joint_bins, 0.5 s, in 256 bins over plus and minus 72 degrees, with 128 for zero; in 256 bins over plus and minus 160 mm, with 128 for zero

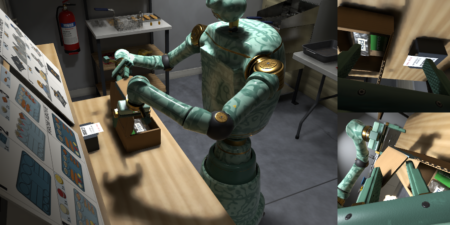R joints 27 45 -8 104 -79 74 -33, 496 -205 239, 28 96 -8, 60 -24 -76, 41. L joints 83 28 -66 87 -122 96 -67, 556 57 188, 8 -45 -89, 99 -2 10, 104. Torso joints 309. Base. Camera 827 1051 867, -34 -78 -53, -91 41 0

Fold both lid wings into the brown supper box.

146 136 116 117 130 137 187 94 128 128 128 128 128 128 128 241 128 128 128 128
